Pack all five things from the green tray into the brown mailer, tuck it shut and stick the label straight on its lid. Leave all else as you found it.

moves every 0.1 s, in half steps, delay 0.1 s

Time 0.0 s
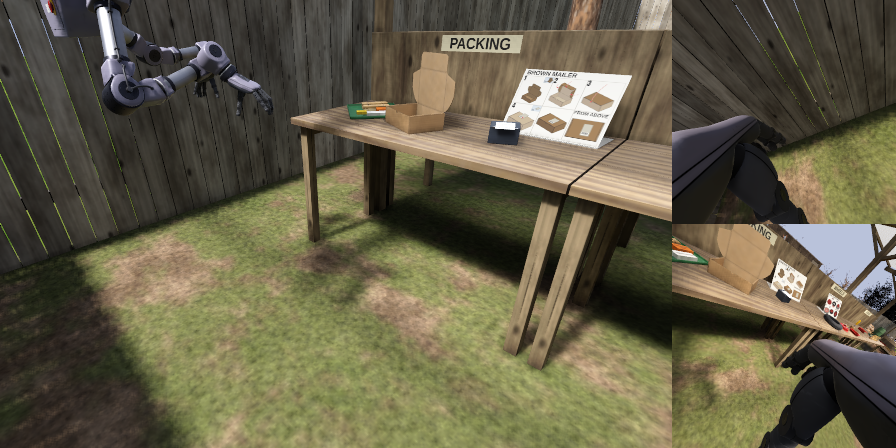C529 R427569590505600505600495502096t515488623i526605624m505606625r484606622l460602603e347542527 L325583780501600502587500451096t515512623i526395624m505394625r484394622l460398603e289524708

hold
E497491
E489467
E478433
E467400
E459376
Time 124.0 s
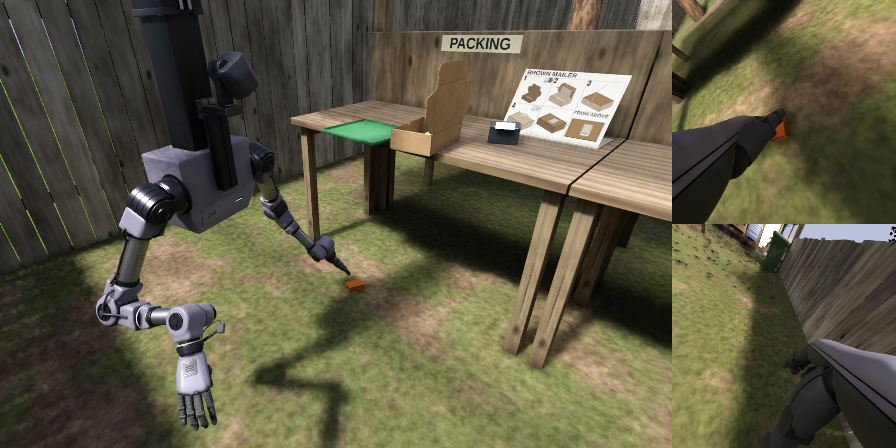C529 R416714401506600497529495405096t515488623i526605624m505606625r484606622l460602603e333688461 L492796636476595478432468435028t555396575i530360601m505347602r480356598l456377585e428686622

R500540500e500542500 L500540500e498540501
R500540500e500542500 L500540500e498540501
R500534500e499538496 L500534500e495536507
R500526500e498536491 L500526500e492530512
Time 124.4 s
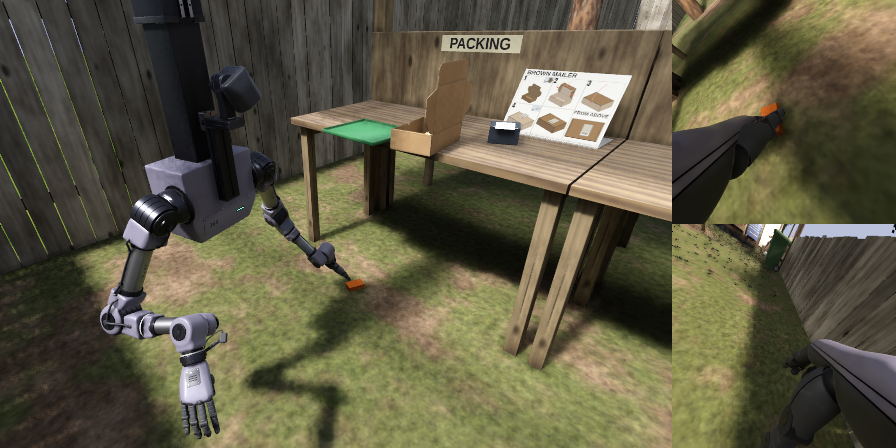C529 R416723401506600497529495405096t515488623i526605624m505606625r484606622l460602603e333696460 L492805636476595478432468435028t555396575i530360601m505347602r480356598l456377585e428695623

R500516500e499522493 L500514500e495518509
hold
hold
hold
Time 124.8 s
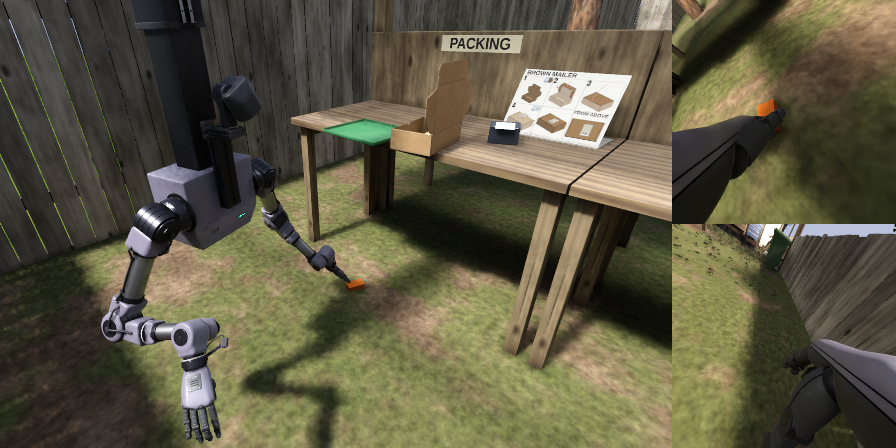C529 R416725401506600497529495405096t515488623i526605624m505606625r484606622l460602603e333699460 L492807636476595478432468435028t555396575i530360601m505347602r480356598l456377585e427697624

hold
hold
L507512512
L516522526498500501500
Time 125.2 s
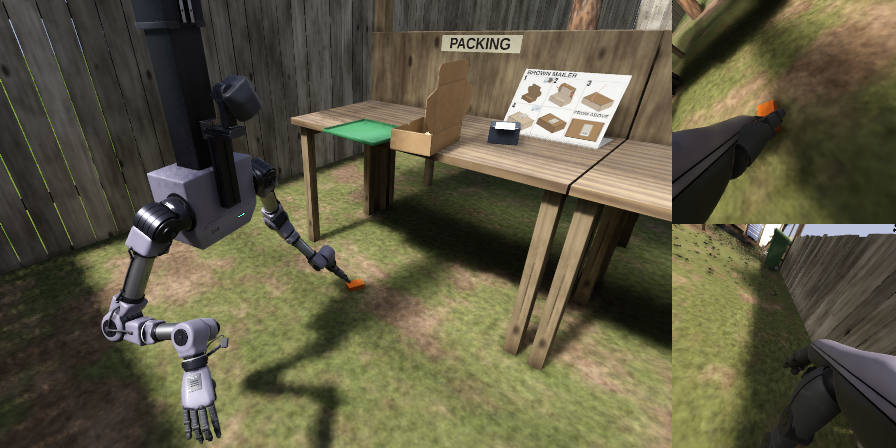C529 R416726401506600497529495405096t515488623i526605624m505606625r484606622l460602603e333699460 L492808636476595478431468435028t555396575i530360601m505347602r480356598l456377585e429697624

L523528531
L524530527498500501500
L517532517
L508530509
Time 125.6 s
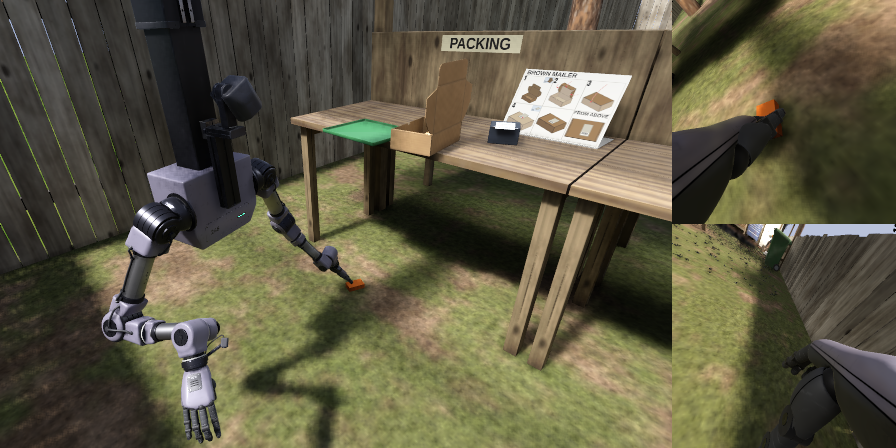C529 R416726401506600497529495405096t515488623i526605624m505606625r484606622l460602603e333699460 L496814642475594476432466435028t555396575i530360601m505347602r480356598l456377585e441700616

L500518503
L498506501
R498500501
hold
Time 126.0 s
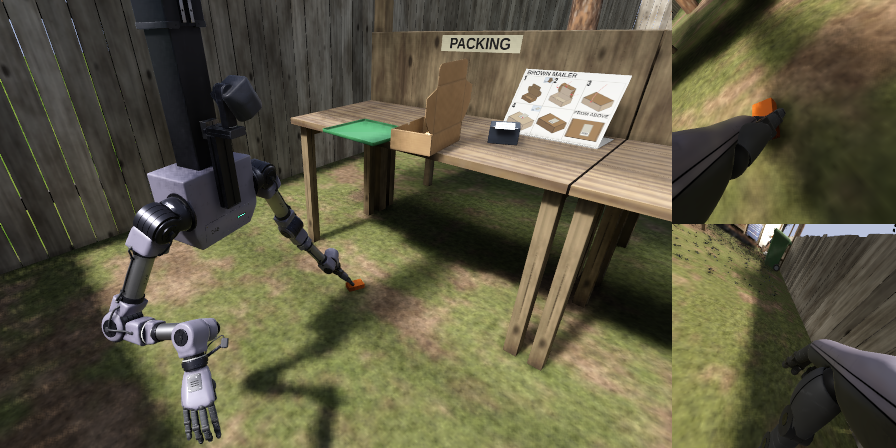C529 R416726400506600497529495405096t515488623i526605624m505606625r484606622l460602603e333699460 L497817643475594476432466435028t555396575i530360601m505347602r480356598l456377585e446701612

hold
L500504497
L500508497
L500510497
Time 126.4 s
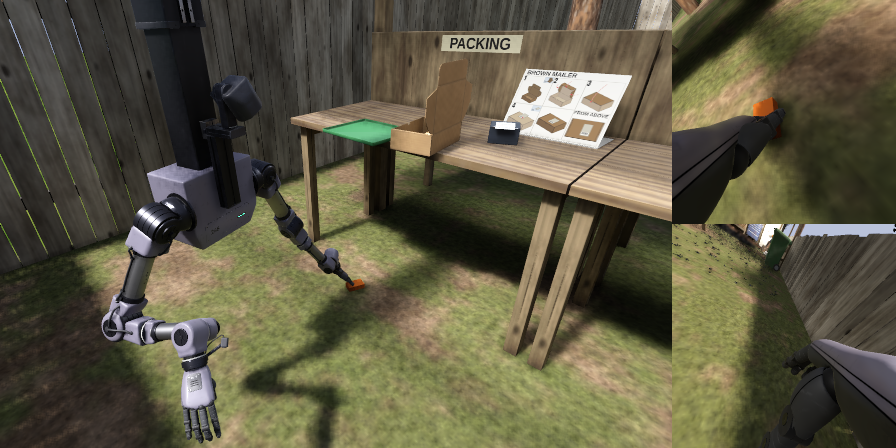C529 R416726401506600497529495405096t515488623i526605624m505606625r484606622l460602603e333699460 L497818643475594477432466435028t555396575i530360601m505347602r480356598l456377585e447701611

L499508498
L499506498
L497504500
L496504498
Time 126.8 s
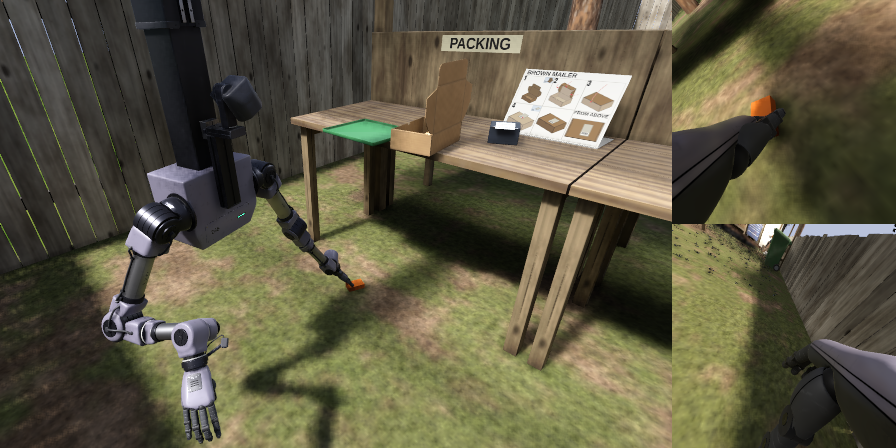C529 R416726401506600497529495405096t515488623i526605624m505606625r484606622l460602603e333699460 L497819642475594476432466435028t555396575i530360601m505347602r480356598l456377585e451701608

L495504497
L496506495
L495506494
L502500499
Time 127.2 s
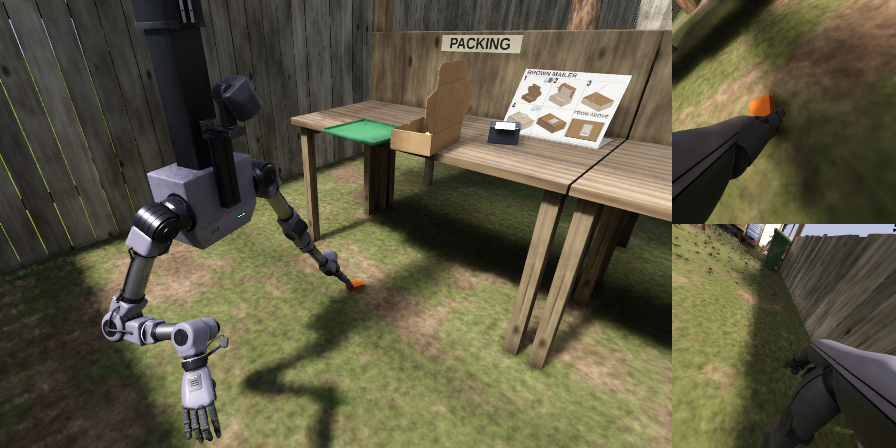C529 R416726401506600497529495405096t515488623i526605624m505606625r484606622l460602603e333699460 L496820642476594477432466435029t555396575i530360601m505345600r480356598l456377585e452702606

Lm500502503
L500498500
hold
Lm500501501
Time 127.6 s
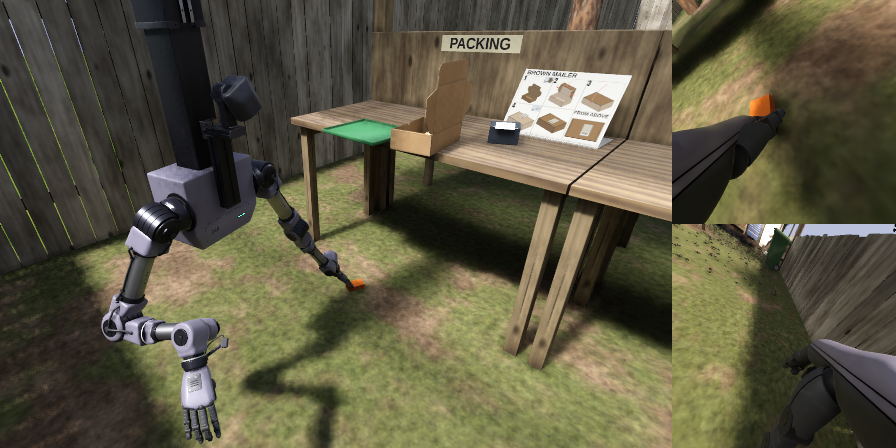C529 R416726401506600497529495405096t515488623i526605624m505606625r484606622l460602603e333699460 L496820642476594477432467435028t555396575i530360601m505346601r480356598l456377585e452702607

Lm500501500
hold
L494500492m500502502
L484500484
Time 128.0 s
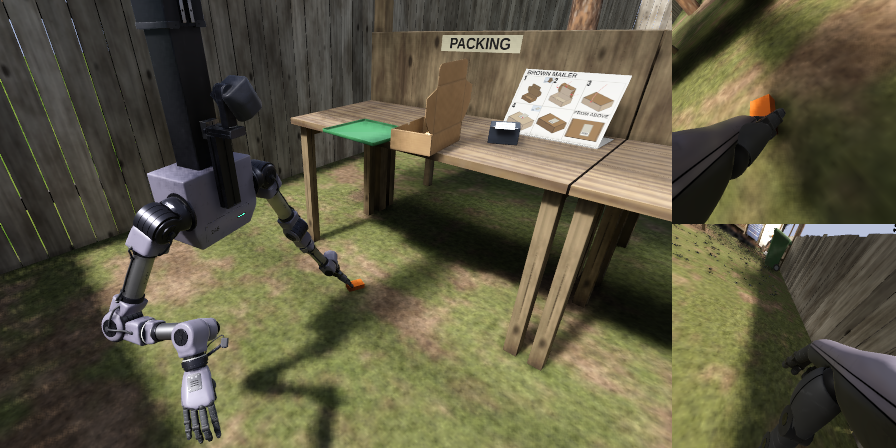C529 R416726401506600497529495405096t515488623i526605624m505606625r484606622l460602603e333699460 L496820642476594477432467435028t555396575i530360601m505346601r480356598l456377585e450702607

L475502479m500503503
L471502477m500502503
L474502475m500502503
L477502475
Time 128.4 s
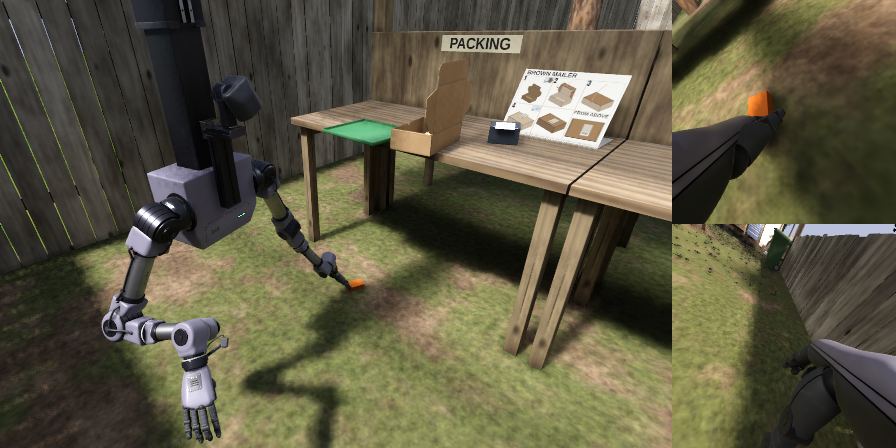C529 R416726401506600497529495405096t515488623i526605624m505606625r484606622l460602603e333699460 L491820638475594477432466435027t555396575i530360601m505347603r480356598l456377585e439703611

L480500475m500499499
L478502477
L478502479
L478502479m500499499
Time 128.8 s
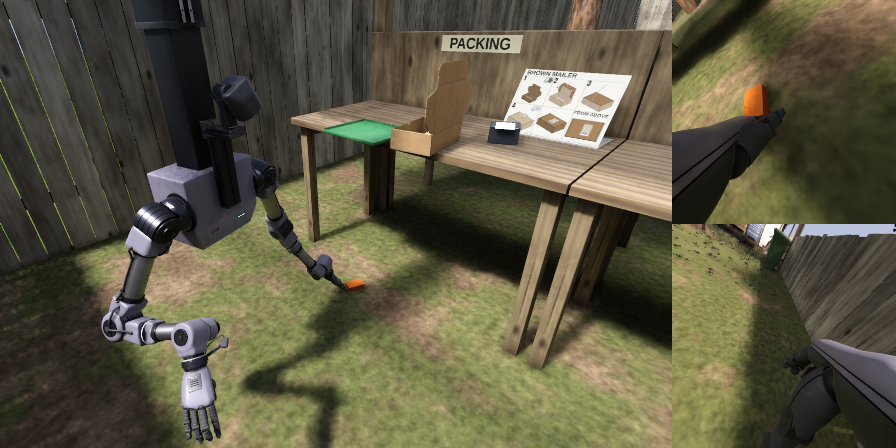C529 R416726401506600497529495405096t515488623i526605624m505606625r484606622l460602603e333699460 L487820633475594477432466435028t555396575i530360601m505347603r480356598l456377585e432703612

L477502478
L477504478
L479504478
L482502481
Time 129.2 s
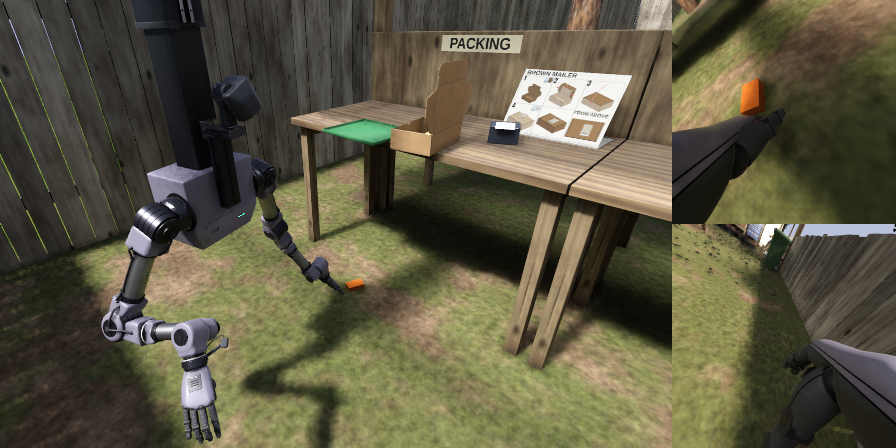C529 R416726401506600497529495405096t515488623i526605624m505606625r484606622l460602603e333699460 L482821629475594477432466435028t555396575i530360601m505346602r480356598l456377585e426703612

L488502489
hold
L500500500
hold
